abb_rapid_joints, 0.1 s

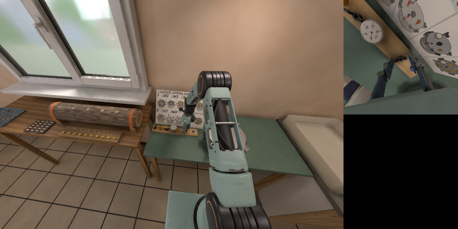R joints -7 59 2 86 -3 36 -50, 580 85 48, 0 0 -100, 88 -48 0, 51. Torso joints 439. Base. Camera 1 144 797, 70 7 -71, 11 -99 0
MoveAbsJ [-7.4,58.5,2.1,85.8,-3.3,35.8,-50.4], vmax, fine, tool0;
g_MoveTo 51.3;
Set_torso [439.0];
Set_base [0.0,0.0,0.0];

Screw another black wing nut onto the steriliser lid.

MoveAbsJ [-7.4,58.7,2.1,85.8,-3.3,35.5,-50.3], vmax, fine, tool0;
Set_base [0.0,-0.2,0.0];
